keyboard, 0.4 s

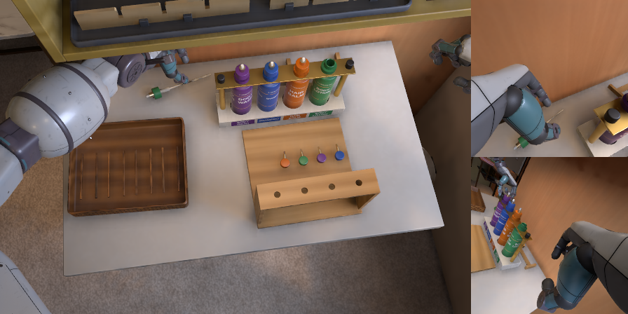R 483 926 539, -23 95 21, -72 -31 62, 28, tips 24 24 133, 25 91 135, 9 54 93. L -137 1025 609, 41 91 -5, 2 -6 -100, 23, tips 22 -28 153, 22 -89 154, 9 -54 93. Base. Camera 1195, 0 94 34, 100 0 0

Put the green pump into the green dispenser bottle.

R> x1 L> a66 f64 w3 q13 j8 x1
